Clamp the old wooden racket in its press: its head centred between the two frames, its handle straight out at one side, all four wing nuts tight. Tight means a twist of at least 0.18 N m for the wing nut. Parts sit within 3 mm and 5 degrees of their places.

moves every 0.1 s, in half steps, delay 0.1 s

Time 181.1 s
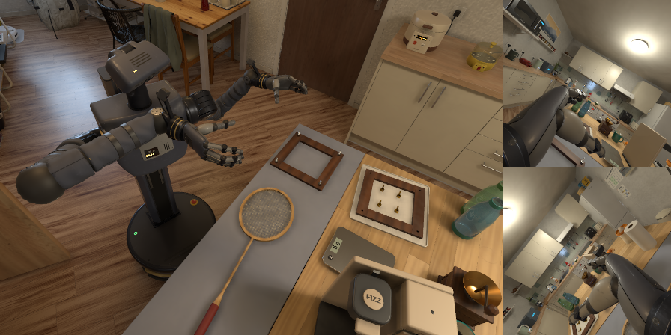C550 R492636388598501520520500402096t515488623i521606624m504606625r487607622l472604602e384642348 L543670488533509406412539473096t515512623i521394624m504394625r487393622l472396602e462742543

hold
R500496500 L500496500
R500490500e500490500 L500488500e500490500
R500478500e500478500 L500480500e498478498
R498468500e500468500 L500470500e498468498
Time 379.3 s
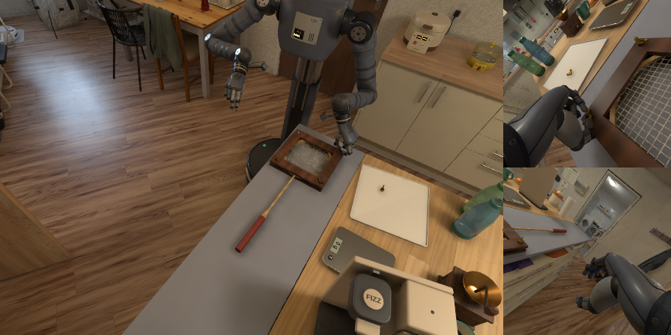C550 R489702506492593463480462410042t515518624i524575626m506575626r490540566l478539559e456687613 L609733474500600500451500587005t518467607i518438608m506456574r490460566l479461559e652709551

L502502500502608500500t499500500
L500502498500614500500i500501500
L500500498500612502500
L498498498500602502500
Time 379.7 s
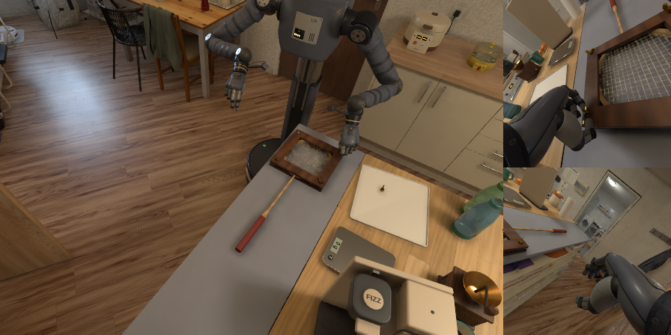C550 R490702507492593463480462410042t515518624i524575626m506575626r490540566l478539559e456687613 L609734474501600500525500597006t518468607i518438608m506456574r490460566l479461559e678691549

L498498498501594504500t498500500
L498500498501584504500
L500498498500572502500
L502498498500566500500
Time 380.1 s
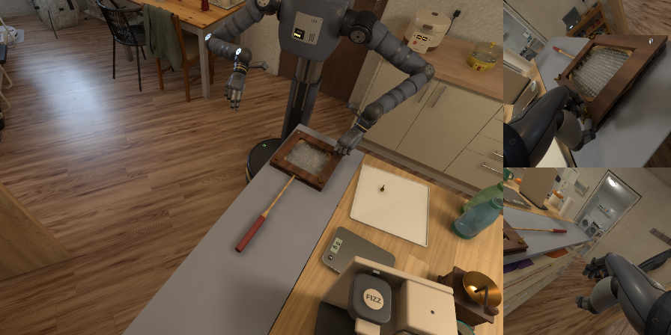C550 R490702506492593463480462410042t515518624i524575626m506575626r490540566l478539559e456687613 L608734474501600500583500556006t517468607i518438608m506456574r490460566l479461559e690663531

L501498496500570500500e482520481
L498498498500580502500t500500499
L496500501501588504500
L496500501500600502500i500502499
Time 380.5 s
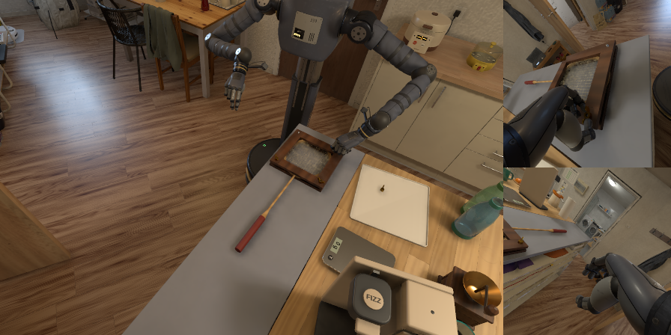C550 R490702507492593463480462410042t515518624i524575626m506575626r490540566l478539559e456687613 L609734474501600499600499505006t517468607i518438608m506456574r490460566l479461559e686664525

L496498503502610500500
L496498503502610500500
L496498503500604500500e430520439
L498498502500586500500
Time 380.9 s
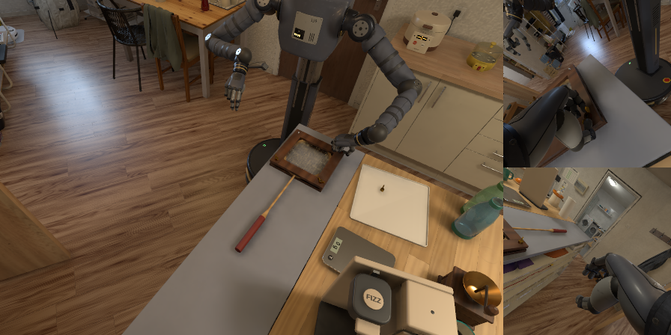C550 R490702506492593463480463410042t515518624i524575626m506575626r490540566l478539559e456687613 L608734474499600500573500432006t517468606i518438608m506456574r490460566l479461559e672675514

L500498502500564498500t500499500
L500498502500520498500
L500494502500468498500
L502490500500428500500t500499500e545494537
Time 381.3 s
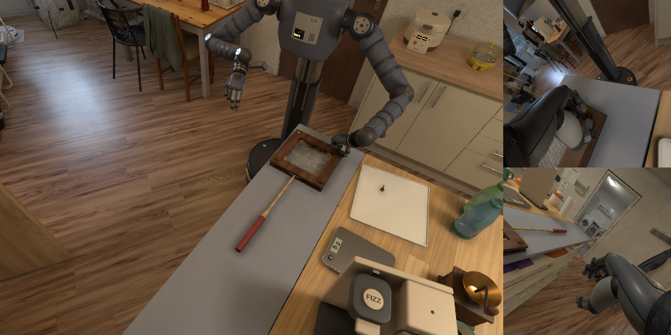C550 R490702506492593463480462410042t515518624i524575626m506575626r490540566l478539559e456687613 L608734474499600500536500407006t518468606i518439608m506456574r490460566l479461559e664676507

L504486499500402500500i500499500
L504486499500390500500
L502486498500386500500
L502488498498394502500
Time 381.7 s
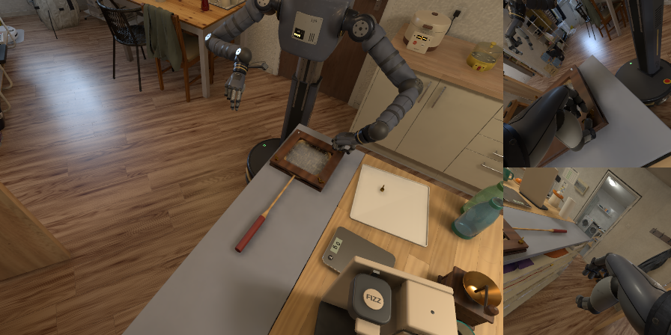C550 R490702506492593463480462410042t515518624i524575626m506575626r490540566l478539559e456687613 L608731474501600500587499450005t518467606i518438607m506456574r490460566l479461559e677672517

L502494500498410502500
L502498500498418500500
L500498500500424500500e525452516
L496498503500430502500e515512538
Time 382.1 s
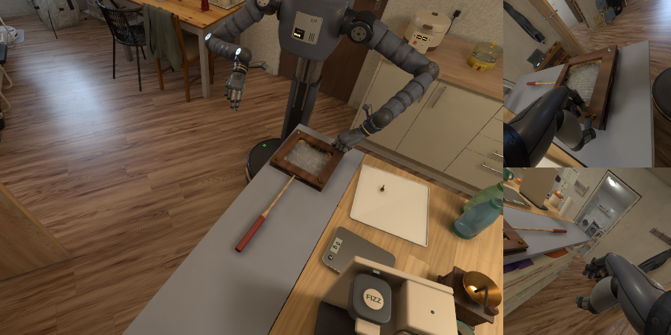C550 R490702507492593463480462410042t515518624i524575626m506575626r490540566l478539559e456687613 L609730474501600500598499521005t518467606i518438607m506456574r490460566l479461559e689657525

L496500503498430502500e503572566
L502500502498424500500e487604577
L504500501500410498500
L502500502500400498500
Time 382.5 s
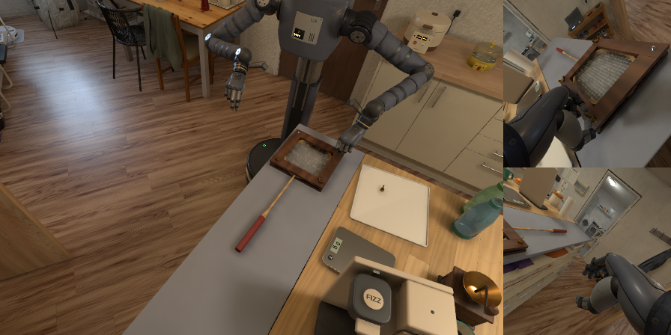C550 R490702506492593463480462410042t515518624i524575626m506575626r490540566l478539559e456687613 L609730474500600500573500569005t518467606i518438607m506456574r490460566l479461559e690669537

L500498500498390498500
L500500500500386498500
L498502502500392498500
L496506503500402498500
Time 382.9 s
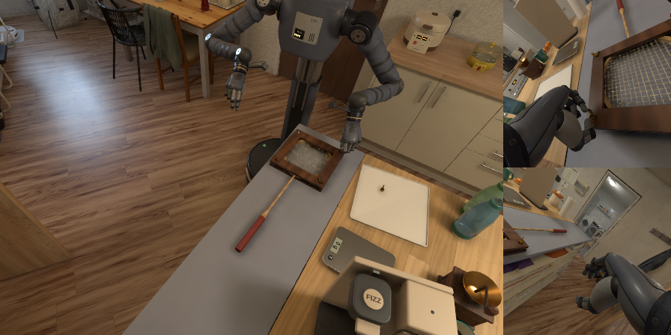C550 R490702507492593463480462410042t515518624i524575626m506575626r490540566l478539559e456687613 L610730474499600500499500600005t518467606i518438607m506456574r490460566l479461559e672697549

L496512503502422498500e388560499
L496516503502444498500
L496510503502472498500
L496504503502492500500
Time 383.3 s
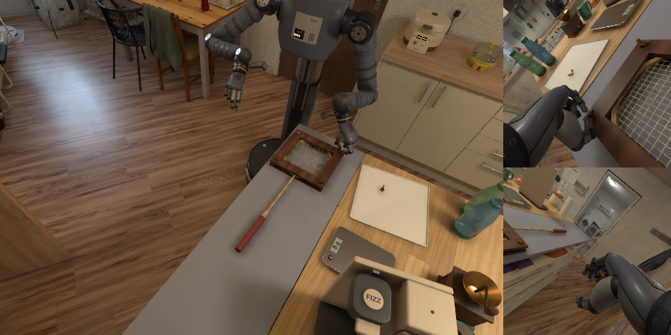C550 R490702506492593463480462410042t515518624i524575626m506575626r490540566l478539559e456687613 L609732474500600499442501582005t518467606i518438607m506456574r490460566l479461559e649710550

hold
hold
L500506500500528500500
L500510498500558500500
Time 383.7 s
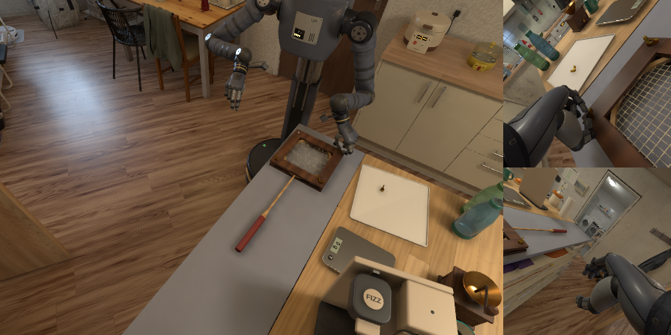C550 R490702506492593463480462410042t515518624i524575626m506575626r490540566l478539559e456687613 L609732475500600500439500579005t518467606i518438607m506456574r490460566l479461559e647711550

L504508497500584500500
L504502497500604500500e630418498
L502500498500614500500t499500500
L500500498500614502500
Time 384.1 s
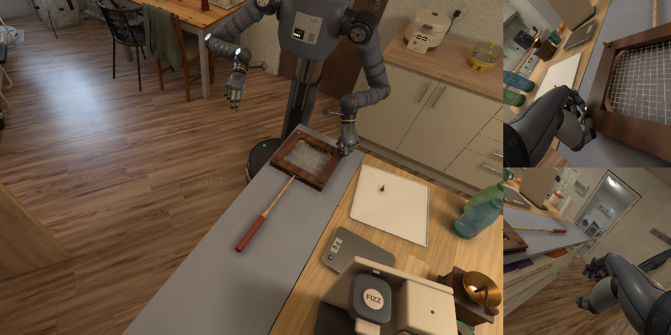C550 R490702507492593463480462410042t515518624i524575626m506575626r490540566l478539559e456687613 L609734474501600500495500600006t519468606i518438608m506456574r490460566l479461559e668700551

L498500498501606504500
L498500498501596504500t498500500
L498498498500586502500
L498498498500574502500i500501500
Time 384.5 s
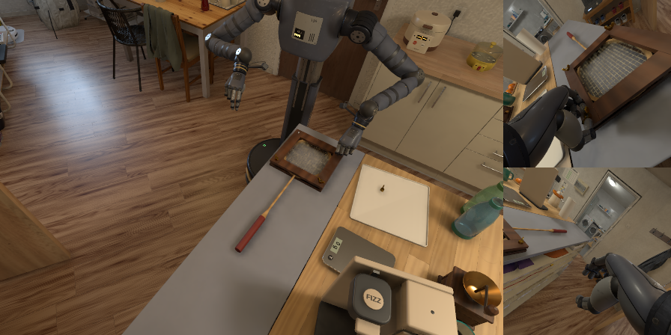C550 R490702506492593463480462410042t515518624i524575626m506575626r490540566l478539559e456687613 L609734474501600500569499573006t518468606i518438608m506456574r490460566l479461559e689672538

L500498498500566502500
L502498498500566502500
L502498498500574502500i500501500
L498498500500584502500
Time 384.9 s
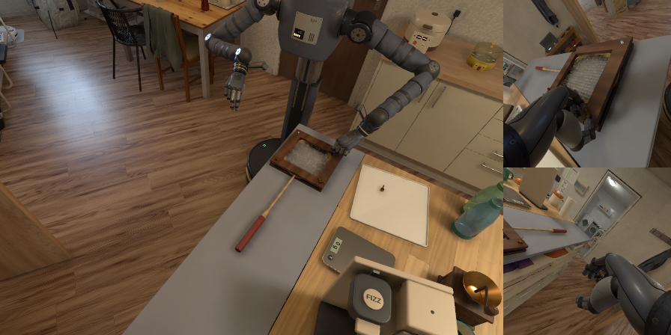C550 R490702506492593463480462410042t515518624i524575626m506575626r490540566l478539559e456687613 L609734474501600500596499527006t517468606i518438608m506456574r490460566l479461559e689659526

L496500501500594502500
L496500501500604502500i500502500
L496500503502610500500
L496500503502608500500e426528436
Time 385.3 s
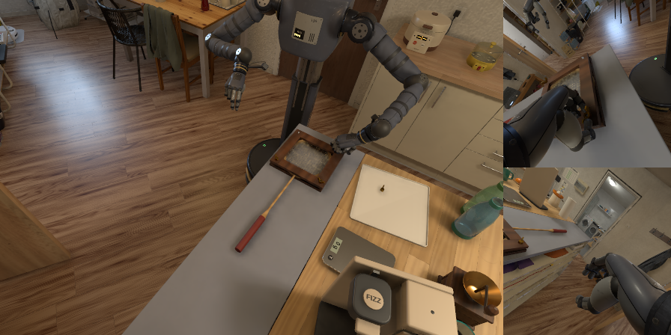C550 R490702506492593463480462410042t515518624i524575626m506575626r490540566l478539559e456687613 L608734474499600499591500458006t517468606i518438608m506456574r490460566l479461559e679671519

L496498503500596500500t501500500i500502499
L498498502500576498500i500501499
L500498502500546498500
L500496500500494498500t499499499
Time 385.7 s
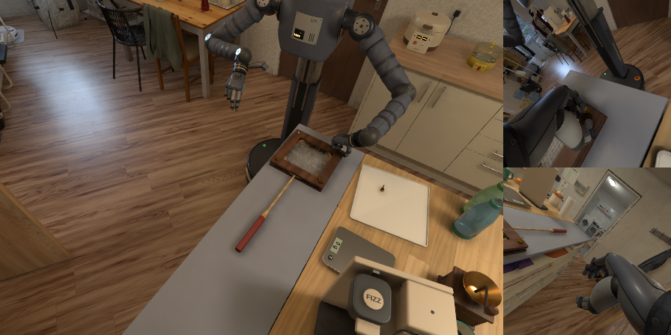C550 R490702506492593463480462410042t515518624i524575626m506575626r490540566l478539559e456687613 L608734474499600500541500409006t518469607i518439608m506456574r490460566l479461559e665676508

L500492500500446498500t499498499
L504488499500414500500e557488545
L504486499500396500500i500499500
L504486499500386500500t501500500
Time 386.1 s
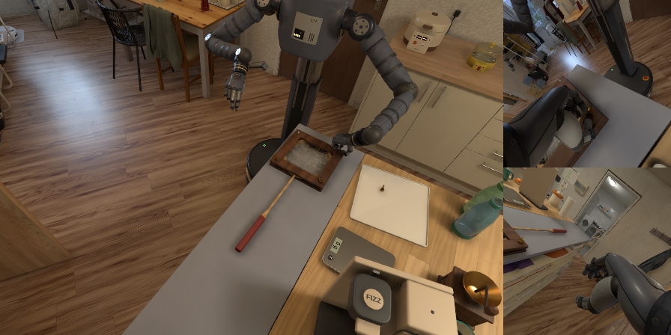C550 R490702506492593463480462410042t515518624i524575626m506575626r490540566l478539559e456687613 L608732474500600500567500426005t517467606i518439608m506456574r490460566l479461559e671675512

L502486498498388502500t500501500
L500490498498402502500
L502496500498416500500
L502500500498422500500
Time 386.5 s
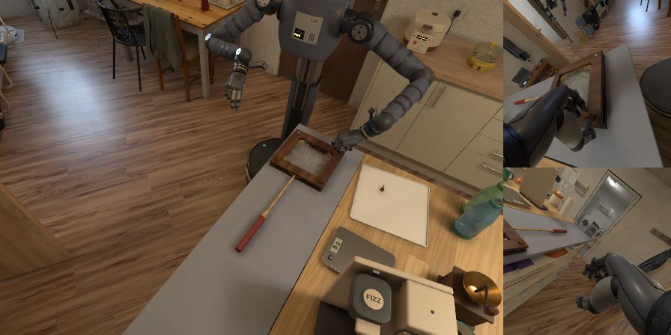C550 R490702507492593463480462410042t515518624i524575626m506575626r490540566l478539559e456687613 L609730474501600500600499497005t517468606i518438608m506456574r490460566l479461559e686663524

L498500500500430502500e520456511
L496498503500436502500e512516534
L499498504500436500500e504568558
L503500504500426500500
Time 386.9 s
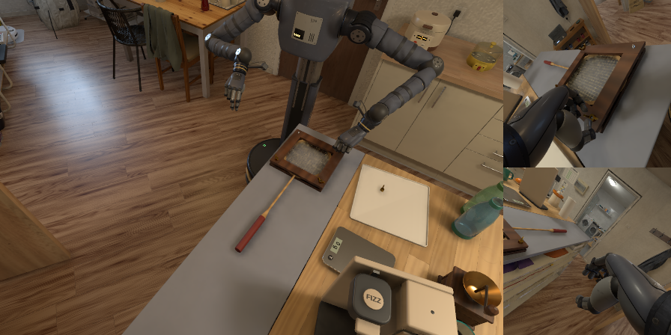C550 R490702506492593463480462410042t515518624i524575626m506575626r490540566l478539559e456687613 L608730474500600500587500550006t517468606i518438608m506456574r490460566l479461559e691656528

L504500501498410500500
L504500499498398498500
L500500500500388498500
L498502500500386498500
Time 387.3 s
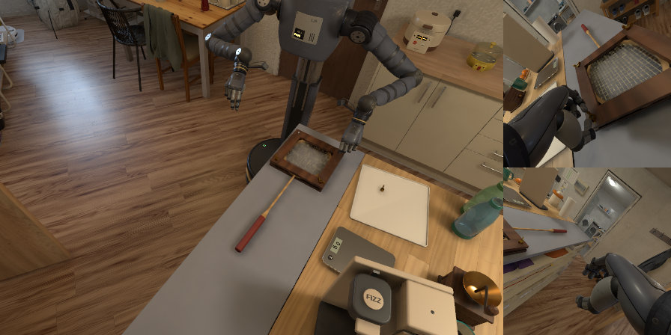C550 R490702507492593463480462410042t515518624i524575626m506575626r490540566l478539559e456687613 L609730474499600500538500592006t517468606i518438608m506456574r490460566l479461559e685681544

L496504503500392498500
L496506503502406498500
L496512503502426498500e394560498
L494518503502460498500
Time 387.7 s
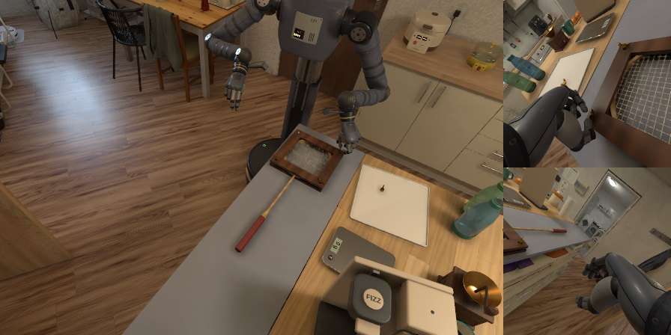C550 R490702506492593463480462410042t515518624i524575626m506575626r490540566l478539559e456687613 L610730474500600499459501591006t517468606i518438608m506456574r490460566l479461559e659705548

L496520503502512500500
L498520500504558499500t502501502
L502518498504590497500t502502504
L503518495502608498500t502503505e629406494
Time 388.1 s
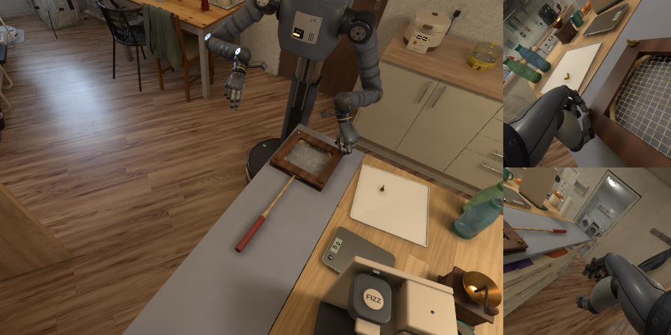C550 R489702507492593463480462410042t515518624i524575626m506575626r490540566l478539559e456687613 L609732475500600499461501592003t517466602i518438608m506456574r490460566l479461559e658705550

L501518496502616500500t501504506
L499518496504614501500t501504507
L497518496504604501500t501505507
L498520498502594502500t501505507
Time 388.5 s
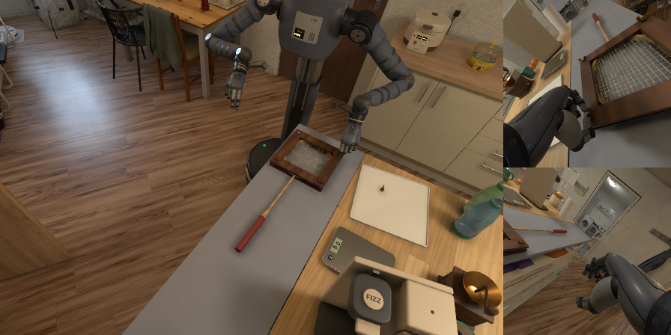C550 R490702507492593463480462410042t515518624i524575626m506575626r490540566l478539559e456687613 L609732474501600499543501590003t517465603i518438608m506456574r490460566l479461559e685680543

L500520500502582500500t502505507i500501500
L502520498502570500500t503506507
L504520497502564500500t503506508e491484469
L504522499502564500500e484532489
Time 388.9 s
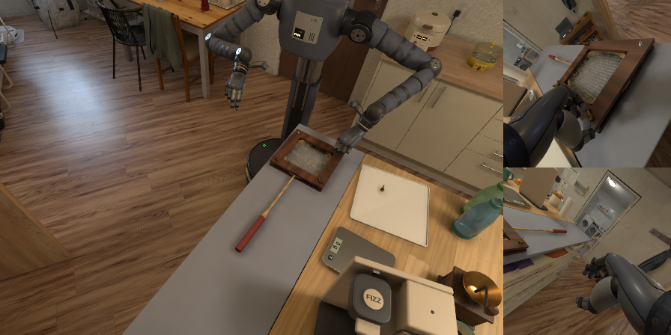C550 R490702507492593463480462410042t515518624i524575626m506575626r490540566l478539559e456687613 L608732474501600499588500547004t517467604i518438608m506456574r490460566l479461559e690655526

L502522500504576501500t501506508
L500522500504586501500t501507508
L498524502504596501500t500508508
L496524503504608501500t500509508
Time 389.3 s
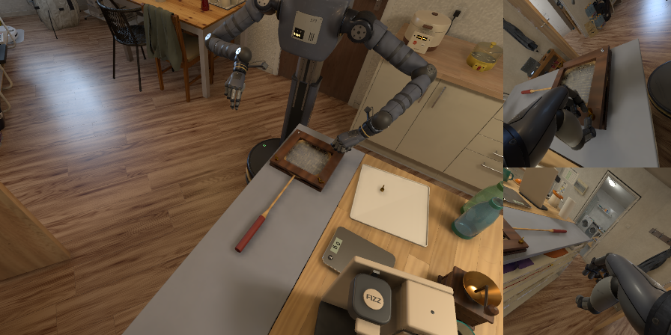C550 R490702507492593463480462410042t515518624i524575626m506575626r490540566l478539559e456687613 L608731473501600498600499494003t519465605i518439608m506456574r490460566l479461559e685663523

L497524505504614501500t500510508
L497524505504610501500t500511508e423534440
L499524504504596499500t499511508
L500524502504576499500
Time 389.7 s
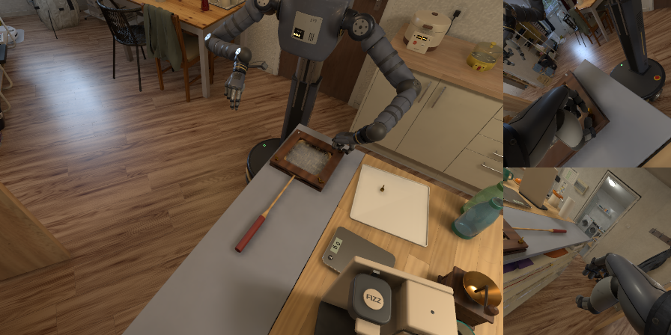C550 R489702507492593463480462410042t515518624i524575626m506575626r490540566l478539559e456687613 L608731474500600498564499423003t518466605i518438608m506456574r490460566l479461559e671673511

L500522502504550499500
L500522502504524499500t500511508
Lt499511507
Lt499511507
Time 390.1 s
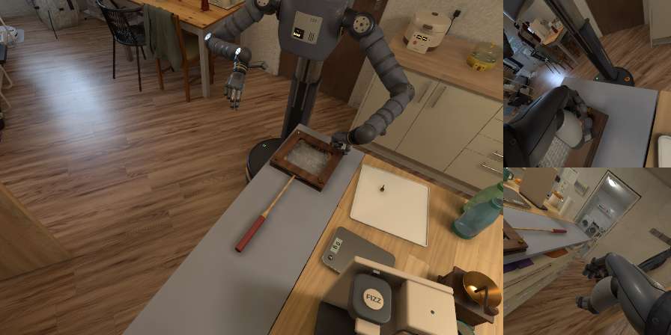C550 R490702507492593463480462410042t515518624i524575626m506575626r490540566l478539559e456687613 L608731474500600498531498405004t518466606i518438608m506456574r490460566l479461559e664675506

hold
L502514498506498501500t499516506i499495499
L505494493506492501500t500517506i499494499
L511482484506478501500t500517506i499496500
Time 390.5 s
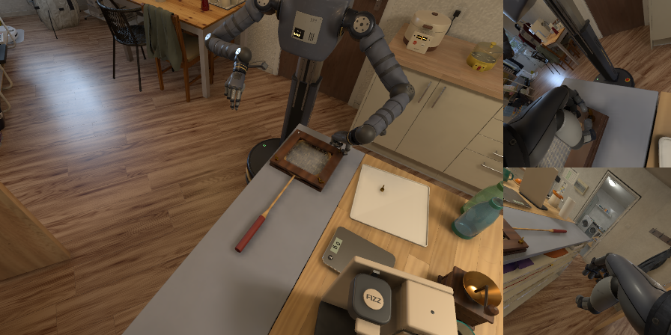C550 R490702507492593463480462410042t515518624i524575626m506575626r490540566l478539559e456687613 L608731475500600500532500405010t517471607i518436607m506456574r490460566l479461559e664675506

L519480478504458501500t500502500
L524484477502442502500t500492496
L524488477500438502500t500490495i500501500
L524492475500438500500
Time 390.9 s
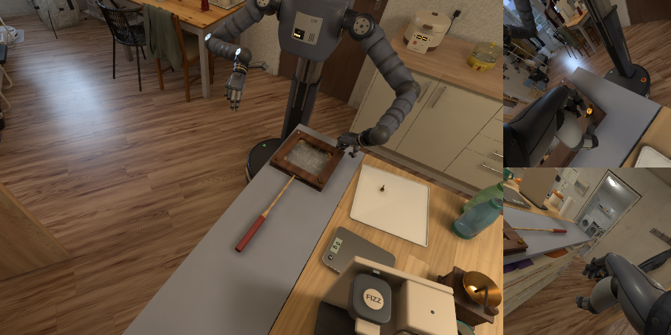C550 R490702506492593463480462410042t515518624i524575626m506575626r490540566l478539559e456687613 L612727470499600502563502422017t517477609i517433608m506456574r490460566l479461559e669672509

L524496474500438500500
L523498472498436500500
L524498474498436500500e544462529
L524498475500438502500e541456525
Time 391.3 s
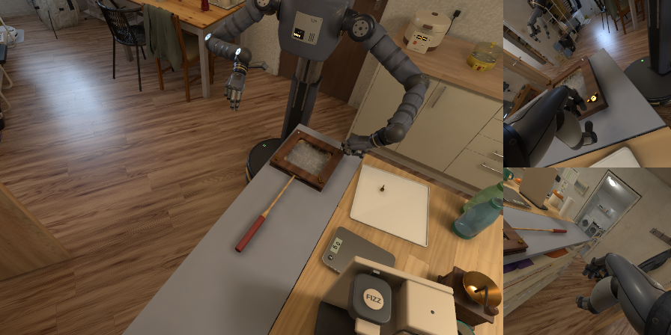C550 R490702506492593463480462410042t515518624i524575626m506575626r490540566l478539559e456687613 L617727463499600501592501461012t517473606i517434608m506456574r490460566l479461559e678667515

L524498475500438502500e537456524
L522498476498442500500e530460521
L519498478498450500500e526460520
L519500480498452500500e520458511
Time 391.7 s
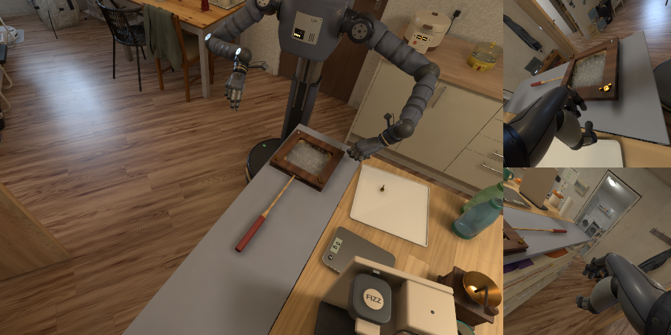C550 R490702506492593463480462410042t515518624i524575626m506575626r490540566l478539559e456687613 L622726458498600500600502506012t517473606i517434608m506456574r490460566l479461559e686658520

L521500478500450500500e517450507
L521500478500446500500
L522500476500440500500
L522502476500440500500
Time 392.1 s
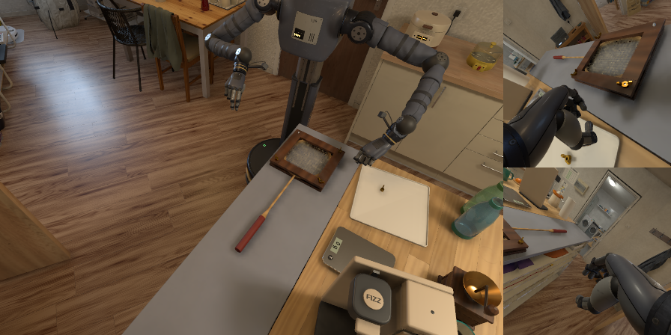C550 R490702506492593463480462410042t515518624i524575626m506575626r490540566l478539559e456687613 L627726453498600500589502545012t517473606i517434608m506456574r490460566l479461559e690647522

L520500476498446498500
L519500480498450500500
L517500483500454500500
L515500483500458500500
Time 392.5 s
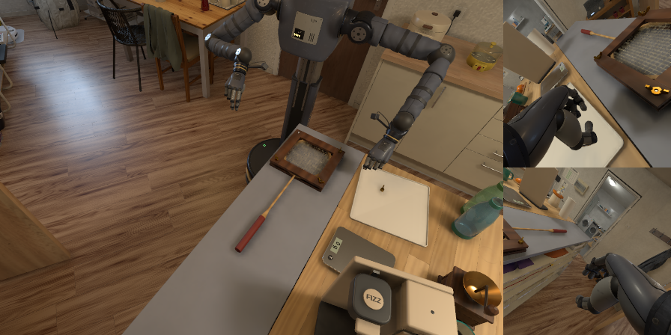C550 R490702506492593463480462410042t515518624i524575626m506575626r490540566l478539559e456687613 L632726448499600499564502577012t517473606i517434608m506456574r490460566l479461559e690638521

L517500481500452500500
L520502476500446500500
L522502474500440500500
L525500471500436500500
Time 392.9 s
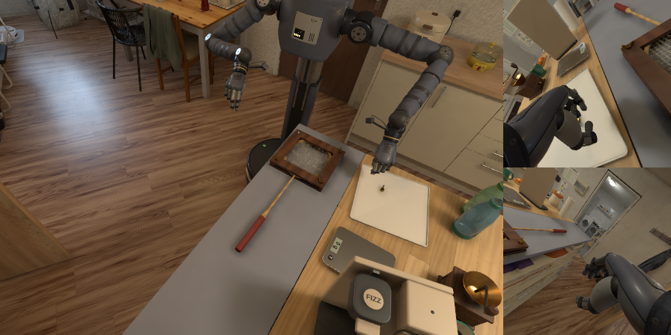C550 R490702506492593463480462410042t515518624i524575626m506575626r490540566l478539559e456687613 L636727444499600499531501595012t517473606i517434608m506456574r490460566l479461559e690640521

L525502471498436500500
L524504474500436498500
L524504474500434498500
L524504474500436500500
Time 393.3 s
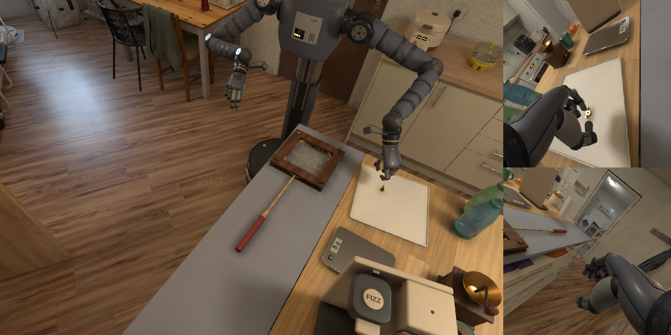C550 R490702506492593463480462410042t515518624i524575626m506575626r490540566l478539559e456687613 L641727437500600498483502598012t517473606i517434608m506456574r490460566l479461559e688654522

L524512474500436500500
L524518474502436498500
L519524478502446498500
L513528483500460500500
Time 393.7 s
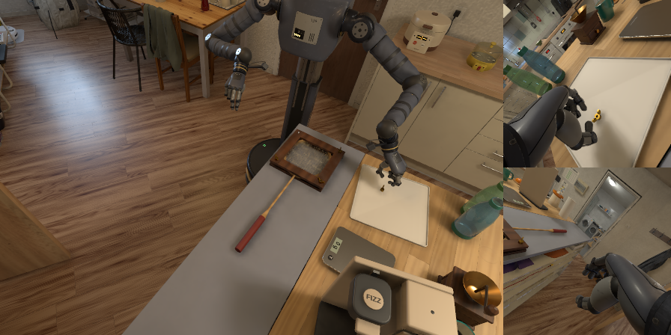C550 R490702506492593463480462410042t515518624i524575626m506575626r490540566l478539559e456687613 L647729431501600498439502579012t517473606i517434608m506456574r490460566l479461559e679671519

L509520492500476500500
L502508500
hold
hold
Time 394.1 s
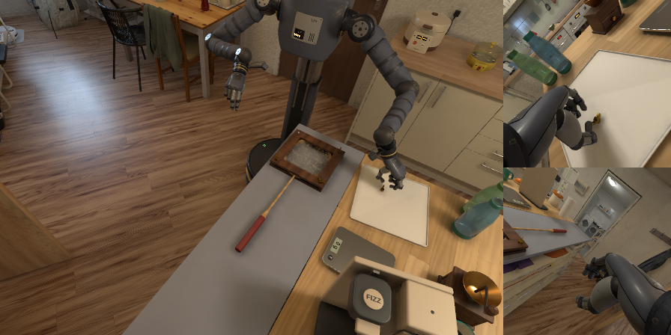C550 R490702506492593463480462410042t515518624i524575626m506575626r490540566l478539559e456687613 L648733430501600498428502569012t517473606i517434608m506456574r490460566l479461559e673677516

L498522500502496500500
L498544500504492501500
L498548500
L500538500500498500500
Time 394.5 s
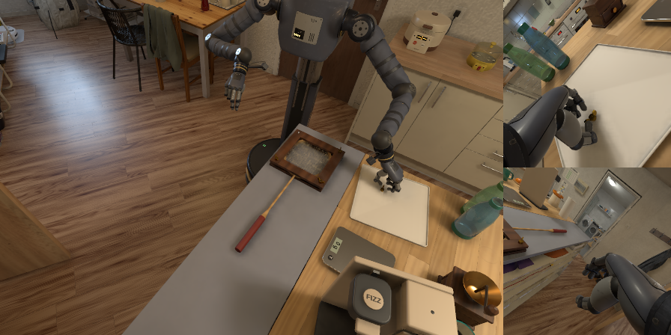C550 R490702506492593463480462410042t515518624i524575626m506575626r490540566l478539559e456687613 L648739430500600500425500567012t517473606i517434608m506456574r490460566l479461559e670679516

L500520502
L500506502
hold
hold
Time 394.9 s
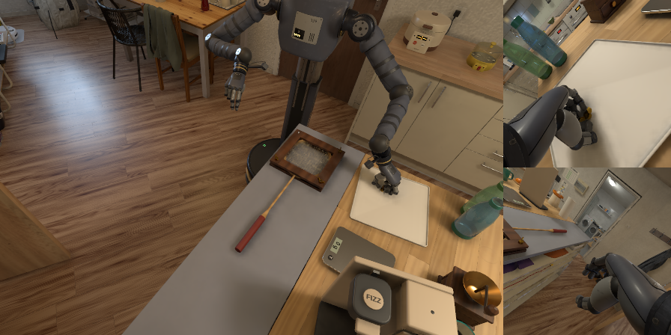C550 R490702507492593463480462410042t515518624i524575626m506575626r490540566l478539559e456687613 L648743430501600500425500566012t517473606i517434607m506456574r490460566l479461559e669681516

Lt500500499i500503499
Lt500496498i501506498m500500497r500500497l500499498
Lt500495498i501507498l501500497
Lt501495499m500500497r500500497l501499497
Li501503500m500500497r500500497l501499497
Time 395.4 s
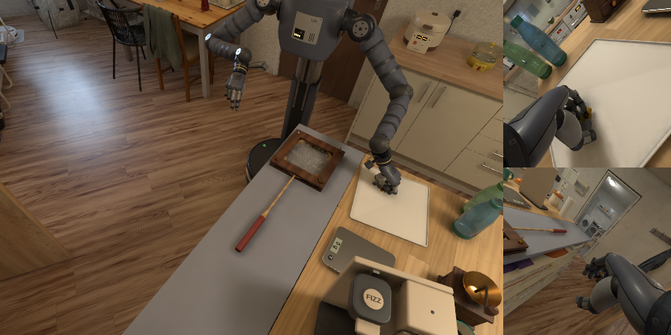C550 R490702506492593463480462410042t515518624i524575626m506575626r490540566l478539559e456687613 L648743430501600500425500566005t517469604i518440605m506456571r490460563l479461557e669681516

Lt500501502i499498502m500500503r500500503l500500503
Lt500502501i500499501m500500503r500500503l500501503
Lt500499500i500502500m500500499r500499500l500500501
Lt500496499i500504499r500500497l500500497
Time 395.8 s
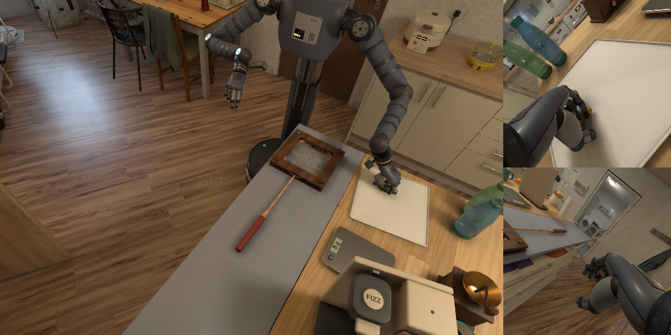C550 R490702506492593463480462410042t515518624i524575626m506575626r490540566l478539559e456687613 L648743430501600500425500566006t518469606i518440607m507456573r490460565l479461558e669681516

Li500504499m500500497r500500497
L500498500t500496499m500500497r500500497l501499498
Li500504499m500500497r500500497l501499498
Li501504499m500500497l500499498
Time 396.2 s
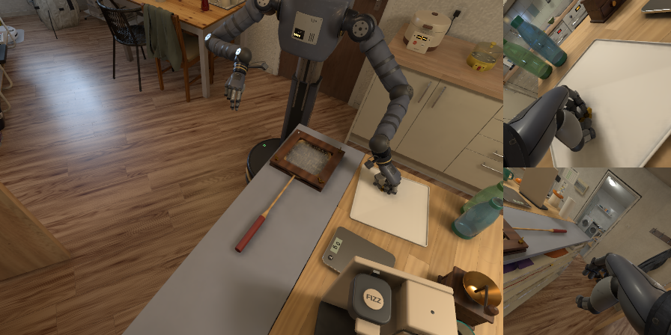C550 R490702506492593463480462410042t515518624i524575626m506575626r490540566l478539559e456687613 L648743430501600500425500566003t518467606i518441607m507456568r490460561l479460555e669681516

Li501505499m500500497r500500497l500500498
Li501505498m500500497l500500498
R507502495500496500500t500506500i500494500m500493499 L496492503500500502500
R527510481500486500500t500512500i500488500m500487499 L490466510500502502500m500499498r499499499l500499499
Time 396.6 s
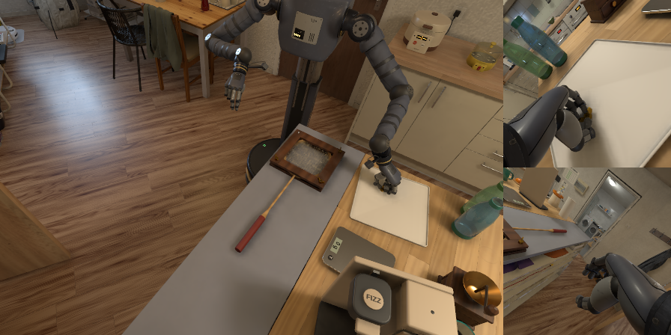C550 R490702506492593463480462410042t515518624i524575626m506575626r490540566l478539559e456687613 L648743430500600500425500566002t518466606i519442608m507456564r491460558l479460552e669681516

R550518463502474502500t500512500i500488500m500488500 L481440518498506500500
R572526449502462502500t500505499i499497499m500497499 L468420528496510499500
R585530440502454500500t500499500i500498500m500499500 L453420543494514499500r500499499l500499499
R588532436502452500500t500503499i500497499m500497499 L432450563487522498500
